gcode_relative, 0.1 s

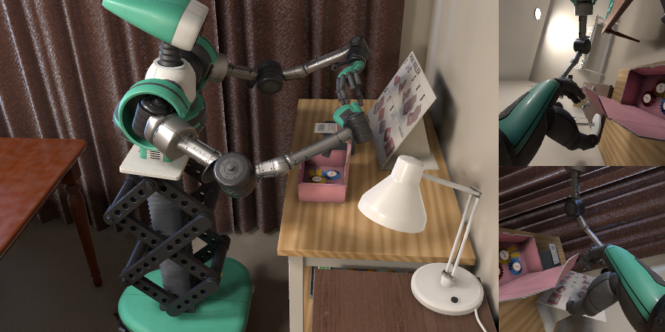R 582 -83 1053, 30 62 -73, -56 73 39, 68, tips 15 5 124, 24 88 126, 6 88 125, -10 40 66, -22 39 59. L 591 120 1050, 26 -63 -73, 60 70 -39, 68, tips 15 -5 124, 24 -88 125, 6 -88 125, -10 -40 66, -21 -39 59. Base. Camera 517 -1490 1798, -14 84 -52, 99 13 -5

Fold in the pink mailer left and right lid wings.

T1 G91 G1 X0.4 Y-0.4 Z-3.9 A0.0 B0.0 C0.0 S68.6
T2 G91 G1 X0.5 Y-0.3 Z-4.1 A0.0 B0.0 C0.0 S67.8
